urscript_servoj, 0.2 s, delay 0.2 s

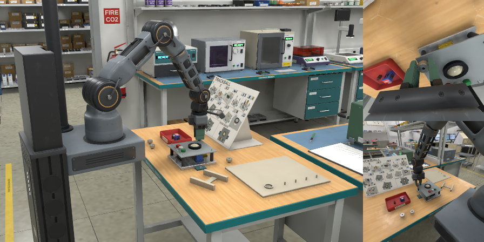R joints -6 43 105 1 31 -156, 508 48 86, 0 1 -100, -32 -95 -1, 23. Torso joints 555. Base. Camera -352 -1328 666, 47 83 -30, 87 -49 0
servoj([-0.1049, 0.7581, 1.8293, 0.0119, 0.5485, -2.7234])
rq_move(192)
set_torso([0.555])
set_base([0.000, 0.000, 0.0000])

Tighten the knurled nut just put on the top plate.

servoj([-0.1066, 0.7579, 1.8304, 0.0053, 0.5457, -2.1977])
rq_move(214)
set_base([0.000, 0.000, 0.0002])
